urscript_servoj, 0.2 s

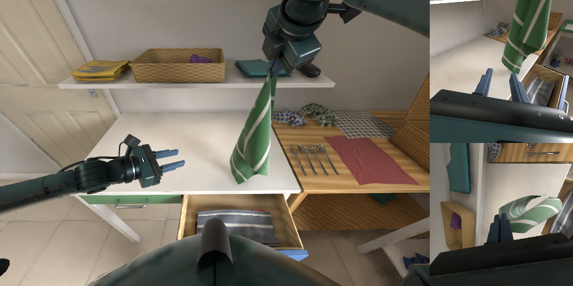R joints 113 37 -81 106 78 -97 -46, 512 -146 1276, 61 -7 -79, -75 -39 -54, 2. L joints 52 71 -77 129 33 -13 22, 432 118 1040, 57 -74 -35, -82 -54 -21, 36. Torso joints 470. Base. Head 0 43. Camera 112 0 1403, 73 0 -68, 0 -100 0
servoj([1.9784, 0.6477, -1.4218, 1.8423, 1.3560, -1.6853, -0.8017]) # right
rq_move(251) # right
servoj([0.9014, 1.2369, -1.3433, 2.2601, 0.5750, -0.2225, 0.3782]) # left
rq_move(171) # left
set_torso([0.470])
set_base([0.000, 0.000, 0.0000])
set_head([-0.0004, 0.7503])

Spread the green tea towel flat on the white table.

servoj([2.0291, 0.6238, -1.4703, 1.8499, 1.3243, -1.7127, -0.8744]) # right
rq_move(255) # right
servoj([0.6708, 1.1729, -1.1765, 2.2416, 0.4245, -0.1794, 0.5127]) # left
set_head([0.0022, 0.7476])
